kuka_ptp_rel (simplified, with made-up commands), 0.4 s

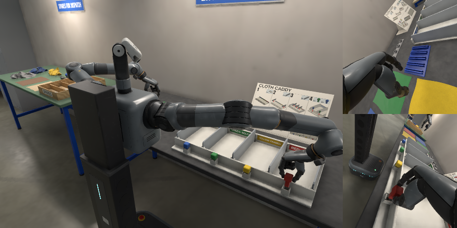R joints 25 108 -59 59 154 -96 -121, 282 -670 97, -7 1 -100, 23 97 0, 12, tips 17 25 123, 25 63 125, 6 45 64, -14 43 57. L joints 30 107 -21 133 110 -48 -2, 480 240 204, 1 0 -100, -71 71 0, 31, tips 17 -14 123, 26 -79 125, 6 -44 75, -13 -40 67. Torso joints 601. Base. Camera -557 -752 728, 70 57 -43, 61 -79 -4

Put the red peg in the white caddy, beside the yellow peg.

R: PTP_REL {A1 -0.01, A2 -0.54, A3 0.00, A4 -0.45, A5 -0.05, A6 -0.13, A7 -0.13}
R: GRIP(0.0)
L: PTP_REL {A1 0.03, A2 -0.09, A3 -0.01, A4 -0.02, A5 -0.08, A6 -0.07, A7 0.05}
L: GRIP(31.0)
